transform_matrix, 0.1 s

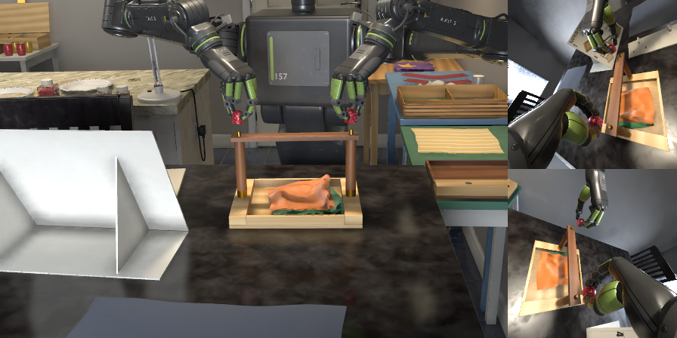R 487 -45 1135, 0 0 -100, 37 93 0, 16, tips 15 30 124, 24 59 125, 6 63 125, -10 43 56, -22 42 51. L 451 181 1133, 1 0 -100, -74 67 0, 16, tips 15 -32 124, 24 -62 125, 7 -64 125, -10 -43 56, -22 -42 51. Base. Camera 1694 336 1482, -90 -26 -35, -27 96 -4
right matrix: -0.929 0.370 0.004 0.487 0.370 0.929 0.004 -0.045 -0.002 0.005 -1.000 1.135; gripper: 0.016; thumb: 0.015 0.030 0.124; index: 0.024 0.059 0.125; middle: 0.006 0.063 0.125; ring: -0.010 0.043 0.056; little: -0.022 0.042 0.051
left matrix: -0.669 -0.743 0.008 0.451 -0.743 0.669 0.003 0.181 -0.008 -0.004 -1.000 1.133; gripper: 0.016; thumb: 0.015 -0.032 0.124; index: 0.024 -0.062 0.125; middle: 0.007 -0.064 0.125; ring: -0.010 -0.043 0.056; little: -0.022 -0.042 0.051
base: 0.000 0.000 0.000

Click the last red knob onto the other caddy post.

right matrix: -0.929 0.370 0.004 0.487 0.370 0.929 0.003 -0.046 -0.003 0.004 -1.000 1.135; gripper: 0.001; thumb: 0.015 0.044 0.119; index: 0.023 0.054 0.123; middle: 0.006 0.054 0.121; ring: -0.010 0.044 0.055; little: -0.021 0.041 0.051
left matrix: -0.669 -0.743 0.008 0.451 -0.743 0.669 0.002 0.181 -0.007 -0.004 -1.000 1.133; gripper: 0.002; thumb: 0.017 -0.052 0.117; index: 0.022 -0.052 0.122; middle: 0.006 -0.053 0.120
